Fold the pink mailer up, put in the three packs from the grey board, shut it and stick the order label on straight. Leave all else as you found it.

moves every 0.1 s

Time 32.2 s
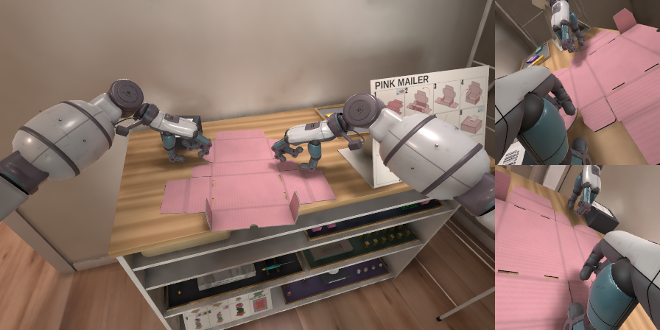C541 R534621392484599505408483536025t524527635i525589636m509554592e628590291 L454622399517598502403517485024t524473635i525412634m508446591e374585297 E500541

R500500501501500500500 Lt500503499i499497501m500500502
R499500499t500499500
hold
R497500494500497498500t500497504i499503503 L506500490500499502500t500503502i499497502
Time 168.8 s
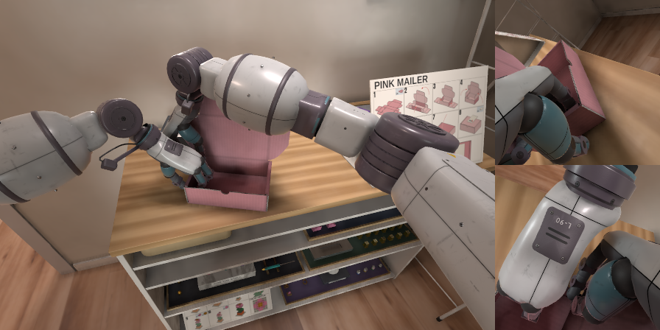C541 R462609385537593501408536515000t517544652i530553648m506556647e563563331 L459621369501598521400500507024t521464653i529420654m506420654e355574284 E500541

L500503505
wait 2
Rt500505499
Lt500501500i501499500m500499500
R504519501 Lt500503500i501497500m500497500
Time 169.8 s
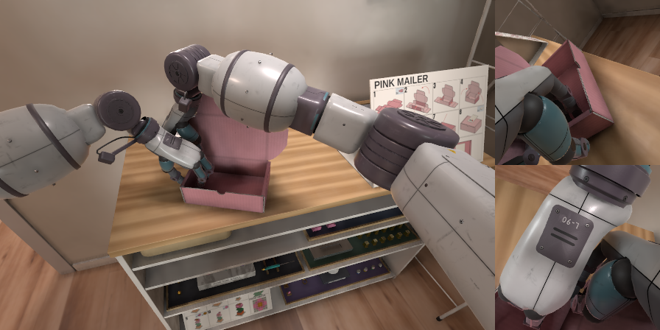C541 R461608384538593500408537515000t517546652i532559651m505561651e562561331 L458615369502598521400500507030t521467653i530417654m506417654e355572284 E500541

R515475496499502505500t500493500i503519505m498516505 L499464501t500501500i500499500m500499500e499483505
R533468493500504509500t501487501i501518503m499516502 L499459500498501500500t500505500i500495500m500495500e501481508
R547469491500507512500i500513501m501511501 L498451500496504501500t500508500i500492500m500492500e504479512
R555477488500508513500t502494500i499506500 L496448500494504501500t500510500i500490500m500490500e506480514
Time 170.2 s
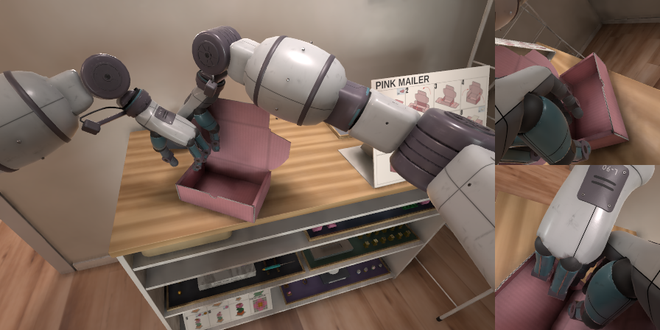C541 R471597382528596499406528520023t518536653i534580655m504579655e578561328 L458601369502598519400500509039t521471653i530412654m506412654e355566286 E500541

R555480487501508513500t502499500i498501500m501501500 L493447501495503501500t500511500i500489500m500489500e505480512
R552482484502508511500t502497501i497502500m500503500 L490449501495501501500t501511500i500489500m500489500e503479509
R551483481503509510500t501494501i498506500m500506500 L487448500496500500500t501512500i500489500m500489500e501479506
R550484478504510508500t501492500i499509500m500509500 L486447499497498500500t500512500i499489500m500489500e500477505
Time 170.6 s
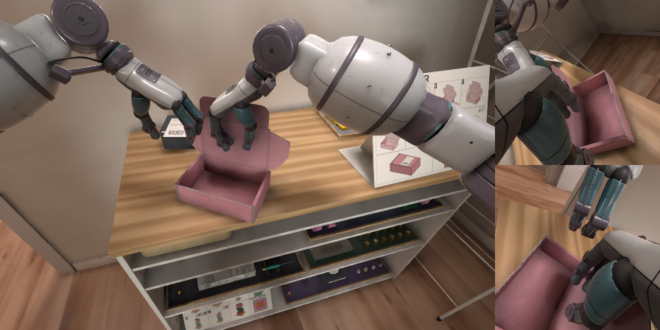C541 R494589374510599501406509533033t520531653i531585655m505584655e605564317 L453577369502599513401501511069t522487653i530397654m505397654e356557290 E500541

R551487476504510506500t501490500i499510500m501510500 L485449499497497500500t500512500i499489500m500489500e499478503
R549488473505511505500t501491500i499508500m501509500 L486449499498497501500t500511500i500489500m500489500e500479503
R549489472506511504500 L485449500498497500500t500511500i500489500m500489500e502478505
R548490471507511503500 L485449500498497500500t500511500i500489500m500489500e502478504
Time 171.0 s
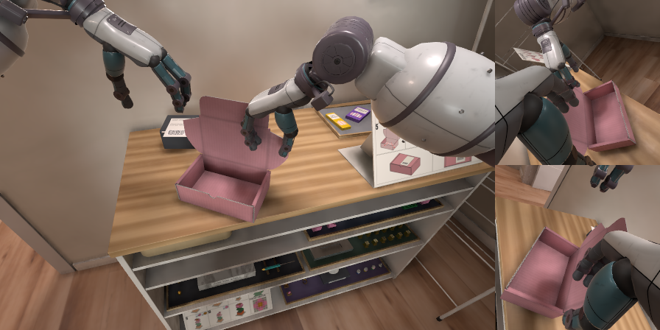C541 R513583364504600509412499547052t521521653i530594655m506594655e628565302 L447556369502599510400501507098t521501653i530382655m505383655e356548291 E500541

R547490470507511502500t501500500 L485449500497497500500t500510500i500493501m500489500e503476505
R547489470507511502500 L490462499t500511499i500494500m500489500
R547491470507511502500t500501500 L495484499t500508498i500492498m500491499
R547490471507511502500
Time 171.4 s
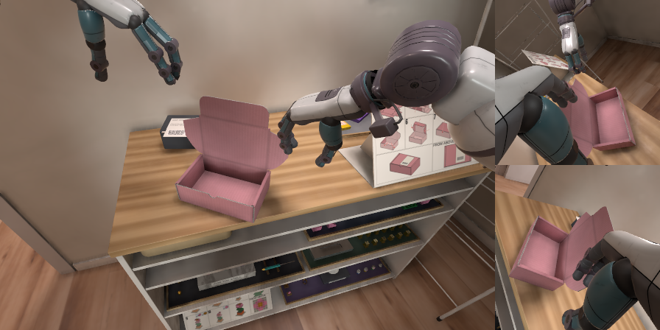C541 R532579353503598519420490560052t522522653i530595655m506595655e647562282 L444544368501600508400501505119t521514652i530372654m505370654e357541292 E500541

R546491471507511502500
R534493479504508501500e528484455
R516497489
R502500499500501500500
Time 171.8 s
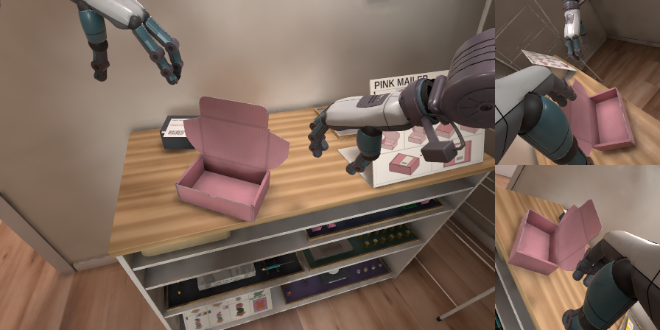C541 R543577346503597524426486566052t521522653i530595655m506594655e659557265 L444544368501600508400501505119t521515651i530369653m505368654e357542293 E500541

hold
hold
hold
hold
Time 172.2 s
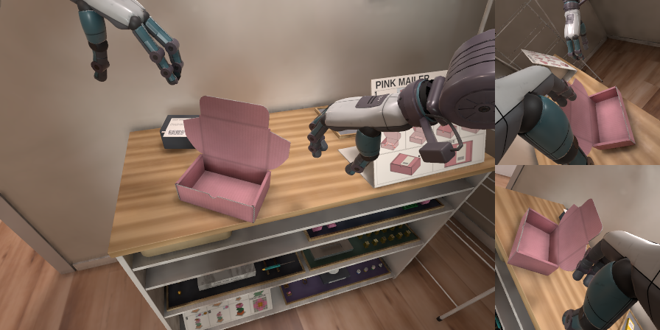C541 R543577346503597524426486566052t521522653i530595655m506594655e659557264 L444544368501600508400501505119t521515651i530369653m505368654e357541292 E500541

R501499499 L501499498
L501499498
R501499500 L501498497
hold
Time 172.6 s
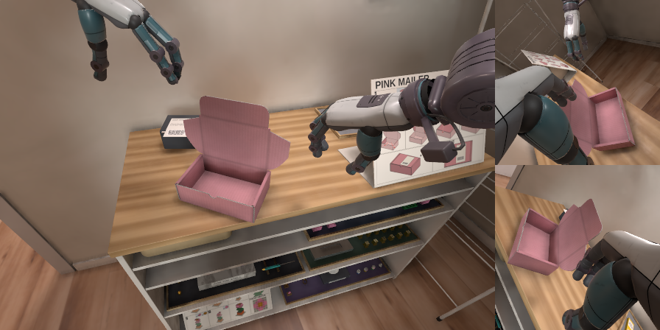C541 R544577346503597524426486566052t521522653i530595655m506594655e659557264 L444543367501600508400501505119t521515651i530369653m505368654e357541292 E500541

hold
hold
hold
R480508495500492498500t500498500i500501500m500501500
R459515490500485497500t500495500i500505500m500505500
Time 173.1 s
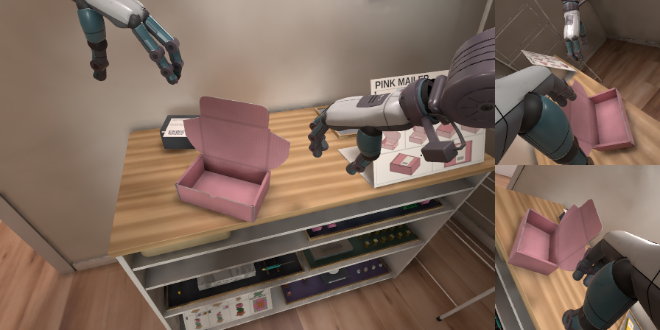C541 R544577346503597524426486566052t521522653i530595655m506595655e658558265 L444543367501600508400501505119t521515651i530369653m505368654e357541292 E500541

R445520487500480496500t500492500i500508500m500508500
R446518488500480496500t500490500i500510500m500510500
R447518487500480496500t500489500i500511500m500511500e468513541
R447518487500480496500t500488500i500511500m500511500
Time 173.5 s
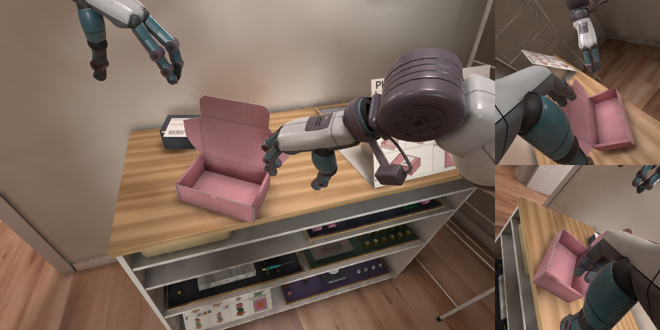C541 R520585340502597525409491541074t521511653i530606655m506606655e647565282 L444543367501600508400501505119t521515651i530369653m505368654e357541292 E500541

R447518487500480496500t500488500i500511500m500511500
R447518487500480497500t500488500i500511500m500511500
R447518488500481497500t500489500i500511500m500511500
R447519488500481497500t500489499i500509499m500511499
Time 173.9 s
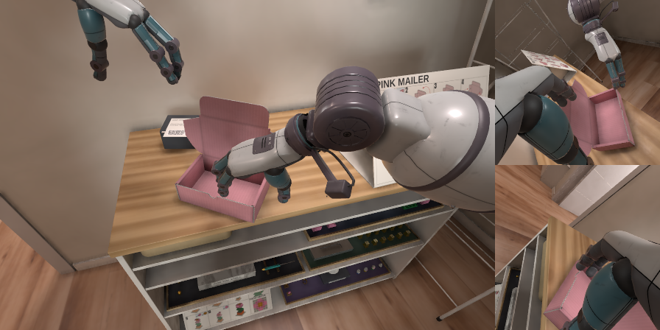C541 R499592335500597526401496515104t521496654i530621655m506620655e631571297 L444543367501600508400501505119t521515651i530369653m505368654e357541292 E500541

R447520487500480496500t500490498i500509498m500511499e455510534
R450522488500481496500t501491497i500509497m500510498e456509530
R460528492500484497500e465513520
R473536497500489499500e477520508
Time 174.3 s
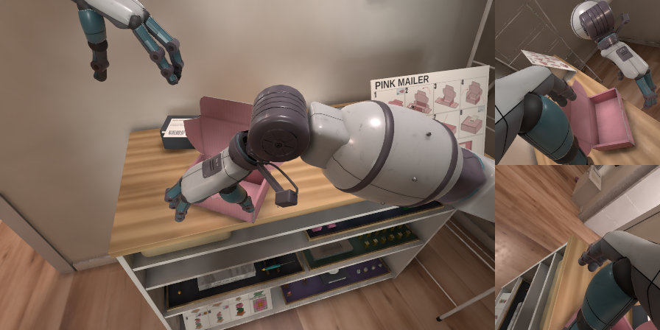C541 R480602330500597526401502490119t522485651i530632653m506632653e614576309 L444544367501600508400501505119t521515651i530369653m505368654e357541292 E500541

R488541502500494500500e491522498
R498541505e500521492
R504535509e505518489
R506528513e505511491
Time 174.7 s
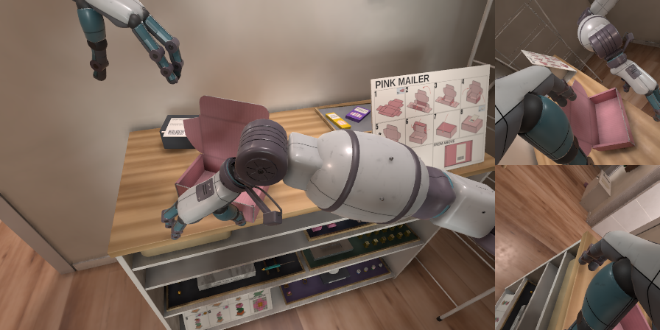C541 R477617332499597525401503484119t522484650i530633652m506633653e611583307 L444543367501600508400501505119t521515651i530369653m505368654e357541292 E500541

R506517517
R507508519
R507501520
R507500519
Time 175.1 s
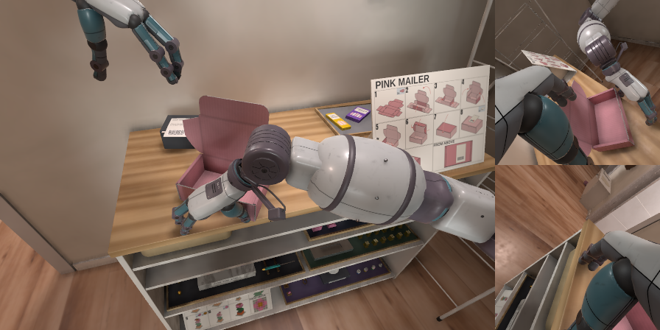C541 R479622339498597525401502484119t522483650i530633652m506633653e613584306 L444543367501600508400501505119t521515651i530369653m505368654e357541292 E500541

R506500518
R506500519t499500500
R506500519
R507500519
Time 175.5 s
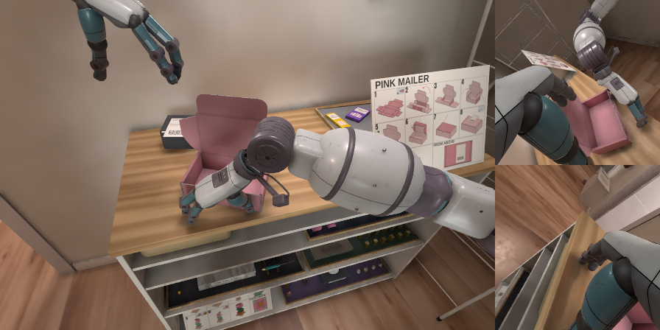C541 R482622347498597525401502484119t522483650i530633652m506633653e613584306 L444543367501600508400501505119t521515651i530369653m505368654e357541292 E500541

R507501518
R506499516
R504491501
R504482486500501500500t500502501i499497501m500498501
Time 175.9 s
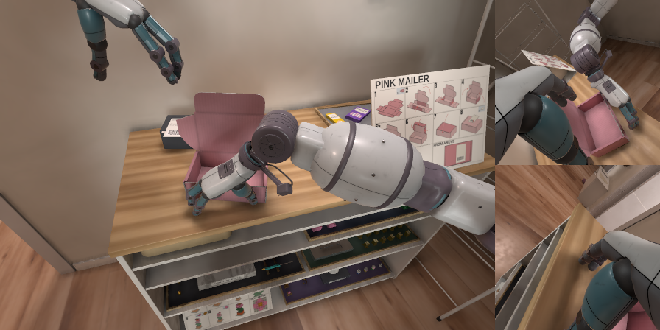C541 R484621353498597525401502484119t522483650i530633652m506633653e614583306 L444543367501600508400501505119t521515651i530369653m505368654e357541292 E500541

R508476478500504500500t500505502i499494502m500495501
R515475481500507501500t500508502i500491502m500491501e519487492
R525476489500513502500t500510502i500490502m500490501e528486485
R532476496500517503500i500492500m500489500
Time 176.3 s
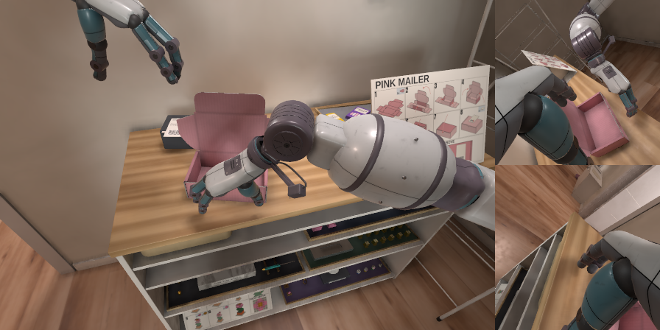C541 R490611345499597526400501494112t522492653i530623655m506625654e622578303 L444543367501600508400501505119t521515651i530369653m505368654e357541292 E500541

R535477500500519503500t500506500i500492500m500490500
R535478500500519503500t499506500i500491500m500489500
R535478500500519503500t500508500i500490500m500489500
R534478500500518503500t500510500i500489500m500489500
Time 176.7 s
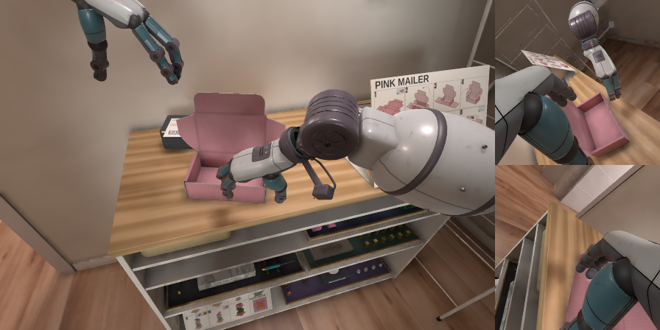C541 R504602345502597526402496521091t521500653i530612655m506611654e634574294 L444544367501600508400501505119t521515651i530369653m505368654e357541292 E500541

R534478501500518502500t500511500i500489500m500489500
R534479501500518502500t500512500i500489500m500489500
R534478501500519503500t500511500i500489500m500494500
R535478500500519503500t500511500i500495500m500495500e523484477
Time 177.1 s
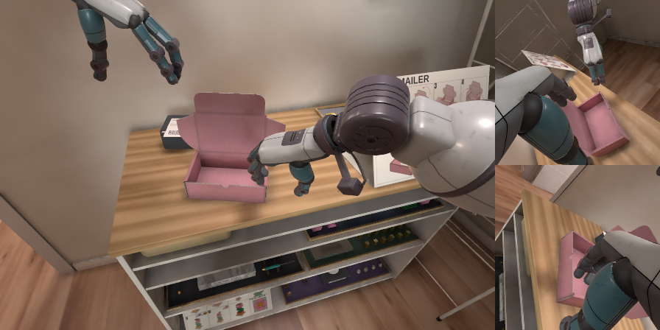C541 R518593345504597525411492544064t522514653i530598655m506598654e643570285 L444544367501600508400501505119t521515651i530369653m505368654e357541292 E500541

R534478500500518502500t500499500i500499500m500499500e521483479
R535478501501518502500t500506500i500495500m500496500e518483479
R534478501501519502500t500499500i500499500m500499500e518485479
R534478501500519503500t500504500i500499500m500498500
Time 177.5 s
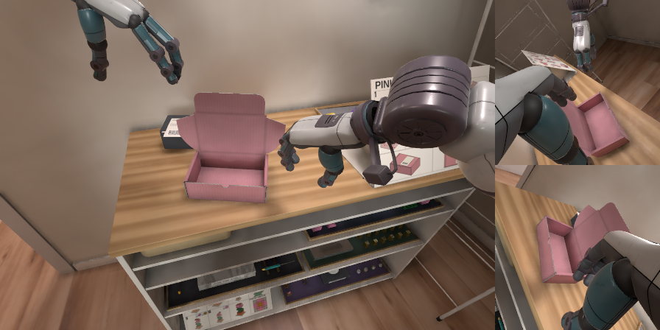C541 R530585345506597524423489563056t521518653i530594655m506595654e651563276 L444543367501600508400501505119t521515651i530369653m505368654e357541292 E500541

R534478500500518503500t500507499i500496499m500497499
R532480500500517502500t501516498i500490498m500494499
R521487500500512501500t500501500i500501500m500500501
R508495500m500502501
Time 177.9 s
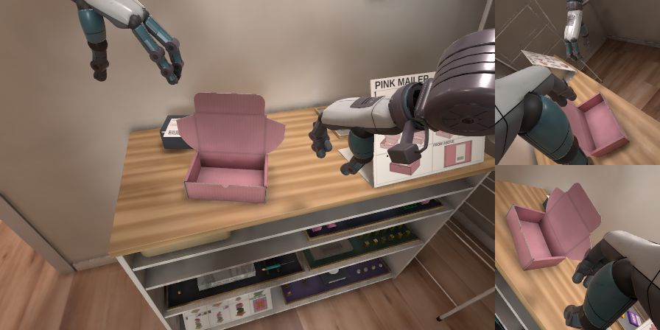C541 R544577345508597522442486581040t522529652i530588653m506591654e656558269 L444543367501600508400501505119t521515651i530369653m505368654e356541292 E500541

hold
R499500501
hold
hold
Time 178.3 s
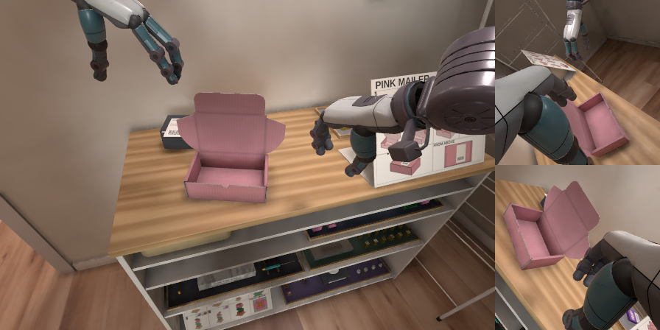C541 R544576345509597522443487581051t521522653i530594654m506594655e656558269 L444544367501600508400501505119t521515651i530369653m505368654e357541292 E500541

hold
hold
R499500501
hold
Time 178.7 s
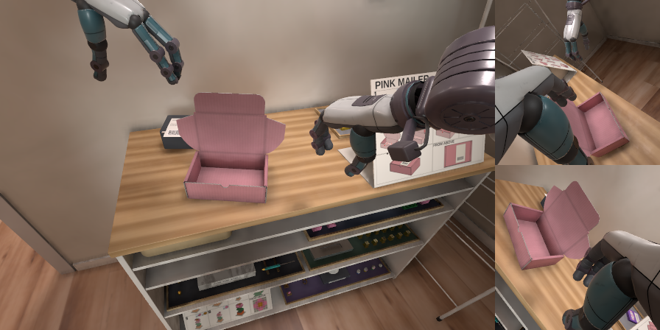C541 R544576345509597522443487581051t521522653i530594654m506594655e656558269 L444543367501600508400501505119t521515651i530369653m505368654e357541292 E500541

hold
hold
hold
Le497492497
Le494482493
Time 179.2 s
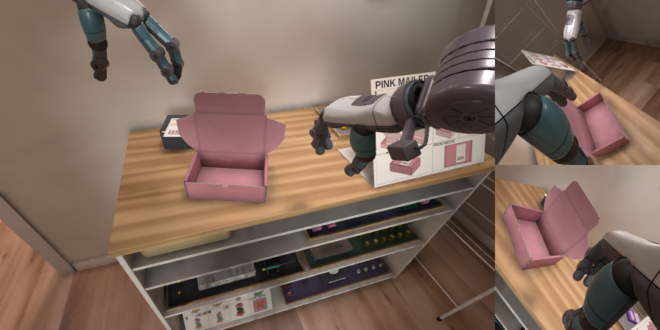C541 R544576345509597522443487581051t521522653i530594654m506594655e656558269 L444543367501600508400501505119t521515651i530369653m505368654e356540292 E500541

Le493477491
Le493476490
Le495477492
Le495478492
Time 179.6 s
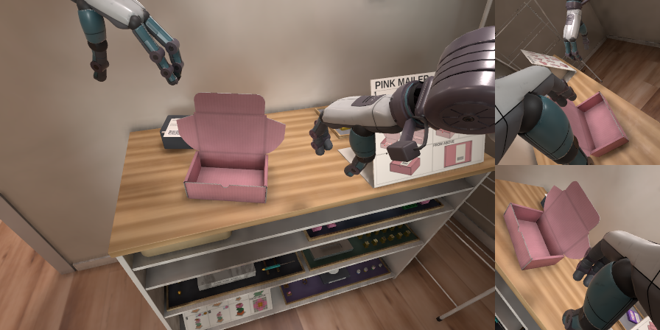C541 R544576345509597522443487581051t521522653i530594654m506594655e656559270 L444544367501600508400500505119t521515651i530369653m505368654e354531288 E500541

Le496479493
Re500498500 Le497479492
Le498479493
hold
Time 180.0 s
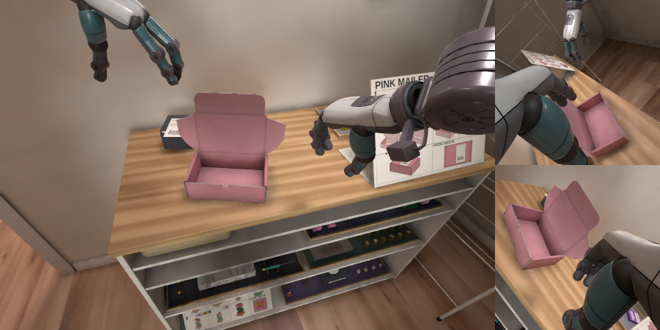C541 R544576345509597522443487581051t521522653i530594654m506594655e656558269 L444544367501600508400501505119t521515651i530369653m505368654e353523285 E500541

hold
hold
hold
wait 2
B501499500
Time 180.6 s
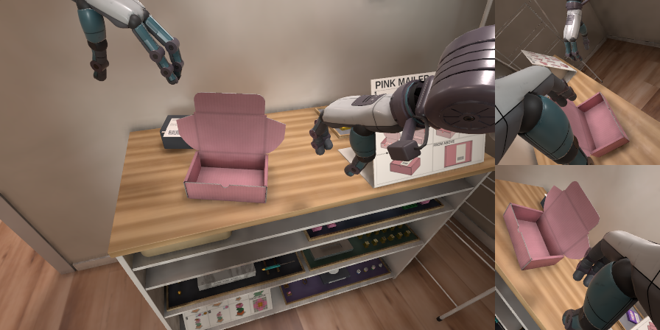C541 R544576345509597522443487581051t521522653i530594654m506594655e656558269 L444543367501600508400501505119t521515651i530369653m505368654e352522285 E500541

B503496499
B506492497
B509488495
B513484494
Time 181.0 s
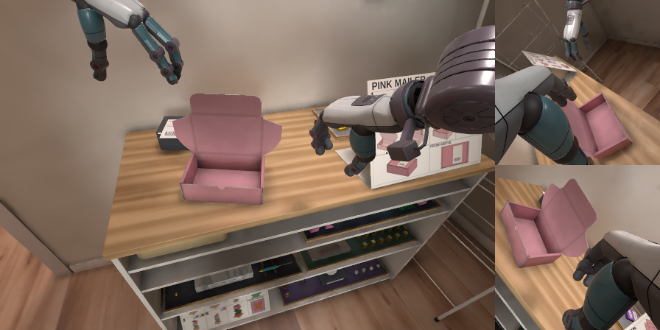C541 R544576345509597522443487581051t521522653i530594654m506594655e658558270 L444543367501600508400501505119t521515651i530369653m505368654e354522286 E500541

R502501501 B516480492
B520476491
B522472490
L501500501 B524469489
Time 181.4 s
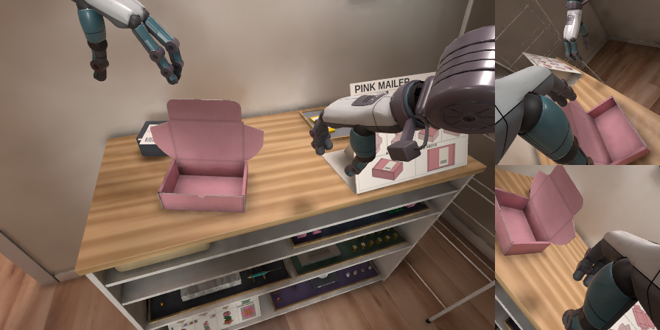C541 R544576345509597522443487581051t521522653i530594654m506594655e658558270 L444543367501600508400501505119t521515651i530369653m505368654e354522287 E500541

B526466488
B528464486
B530461486
B531460485
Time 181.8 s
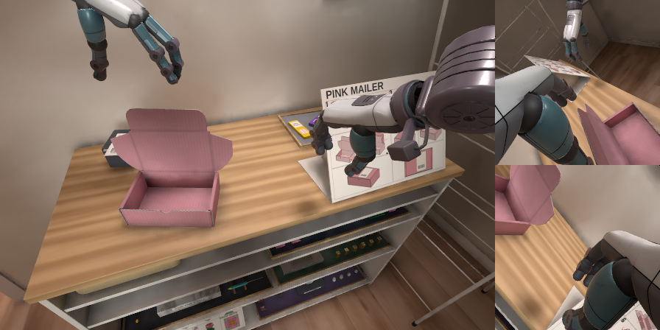C541 R544576345509597522443487581051t521522653i530594654m506594655e656558269 L444543367501600508400501505119t521515651i530369653m505368654e353522285 E500541

B533459485
B533458485
B533457485
B533458485
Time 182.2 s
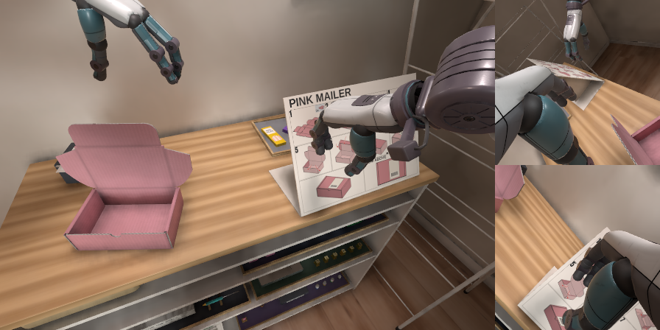C541 R544576345509597522443487581051t521522653i530594654m506594655e659558270 L444543367501600508400501505119t521515651i530369653m505368654e355522287 E500541

B532459484
B531460485
B530461486
B529463487
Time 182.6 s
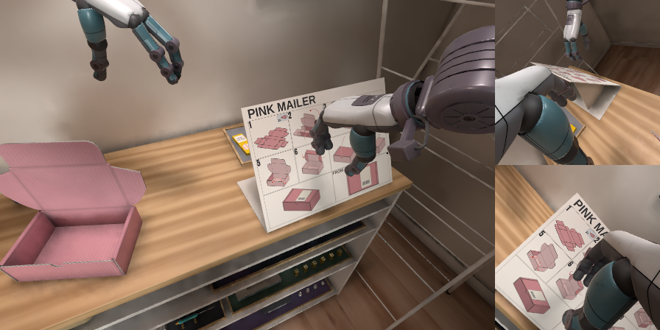C541 R544576345509597522443487581051t521522653i530594654m506594655e656558269 L444543367501600508400501505119t521515651i530369653m505368654e352522285 E500541

B527465487
B525468488
B523471489
B520475491
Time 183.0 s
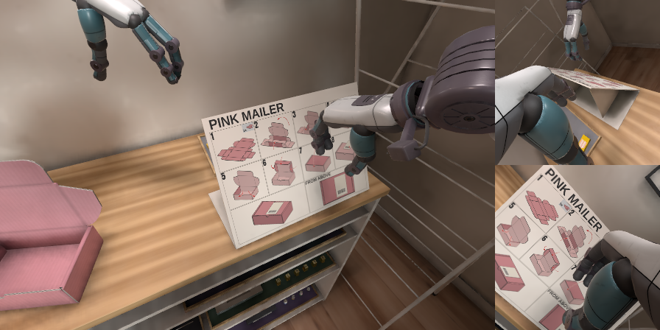C541 R544576345509597522443487581051t521522653i530594654m506594655e658558270 L444543367501600508400501505119t521515651i530369653m505368654e354522286 E500541

B517478492
B514482494
B511487495
B507491497
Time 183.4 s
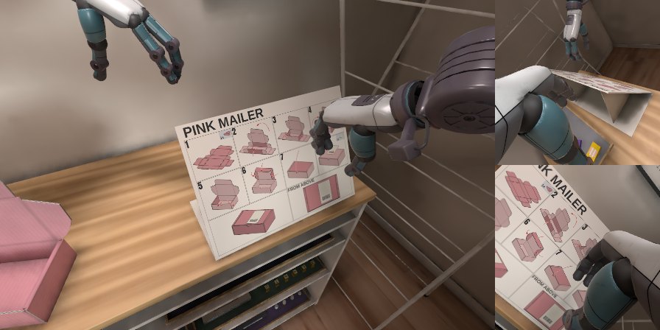C541 R544576345508597522443487581051t521522653i530594654m506594655e656558269 L444543367501600508400501505119t521515651i530369653m505368654e352522285 E500541

B504495498
hold
hold
hold
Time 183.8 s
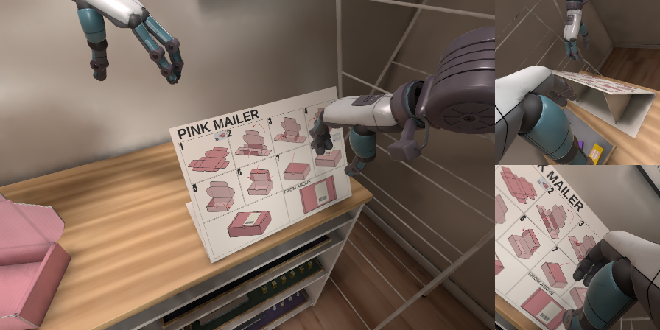C541 R544576345509597522443487581051t521522653i530594654m506594655e656558269 L444543367501600508400501505119t521515651i530369653m505368654e352522285 E500541

hold
hold
hold
E510501
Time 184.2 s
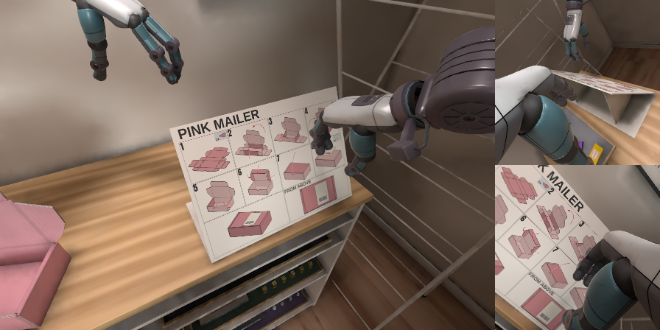C541 R544576345509597522443487581051t521522653i530594654m506594655e656558269 L444543367501600508400501505119t521515651i530369653m505368654e352522285 E500541

E535501
E570502
E602503
E619503
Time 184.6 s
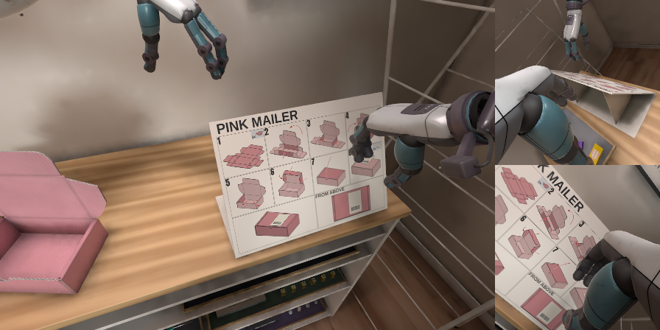C542 R567576334513597520461487591051t521522653i530594654m506594655e661558236 L474543376503600508403501525119t521515651i530369653m505368654e367522314 E512541

E616503
E593502
E558502
hold
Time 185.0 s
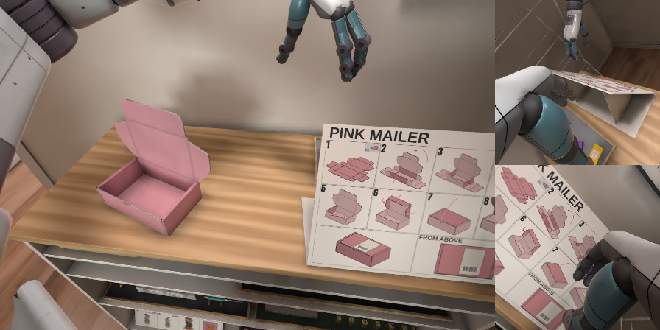C542 R603576297520597513501487599051t521522653i530594654m506594655e650558170 L535543373506600506422501562119t521515651i530369653m505368654e413522360 E536542

hold
hold
hold
hold
hold
